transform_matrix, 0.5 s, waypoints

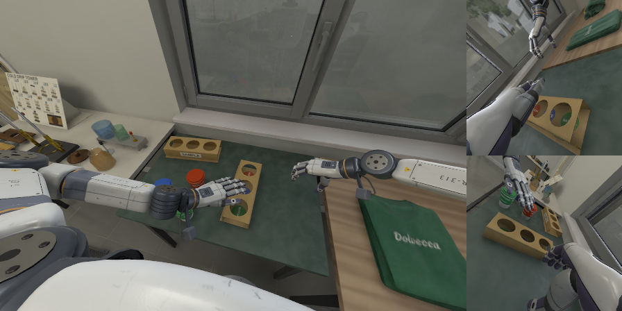R 505 -149 896, 3 13 -99, 26 96 14, 73, tips 15 3 125, 21 91 126, 4 91 125, -13 91 122, -27 93 108. L 355 130 855, 19 -18 -97, -71 66 -26, 30, tips 56 -104 74, 26 -144 97, 4 -153 102, -18 -145 98, -40 -124 84. Base. Camera 126 22 1396, 65 19 -74, 28 -96 0
right matrix: -0.966 0.256 0.035 0.505 0.259 0.957 0.133 -0.149 0.001 0.137 -0.991 0.896; gripper: 0.073; thumb: 0.015 0.003 0.125; index: 0.021 0.091 0.126; middle: 0.004 0.091 0.125; ring: -0.013 0.091 0.122; little: -0.027 0.093 0.108
left matrix: -0.682 -0.706 0.190 0.355 -0.732 0.658 -0.180 0.130 0.002 -0.262 -0.965 0.855; gripper: 0.030; thumb: 0.056 -0.104 0.074; index: 0.026 -0.144 0.097; middle: 0.004 -0.153 0.102; ring: -0.018 -0.145 0.098; little: -0.040 -0.124 0.084
base: 0.000 0.000 0.000

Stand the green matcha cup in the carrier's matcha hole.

right matrix: -0.966 0.257 0.035 0.505 0.259 0.957 0.133 -0.149 0.001 0.138 -0.990 0.896; gripper: 0.072; ring: -0.013 0.091 0.121
left matrix: -0.682 -0.706 0.191 0.355 -0.732 0.658 -0.180 0.129 0.002 -0.262 -0.965 0.855; gripper: 0.058; thumb: 0.072 -0.040 0.113; index: 0.024 -0.119 0.118; middle: 0.006 -0.124 0.122; ring: -0.014 -0.070 0.116; little: -0.034 -0.081 0.104
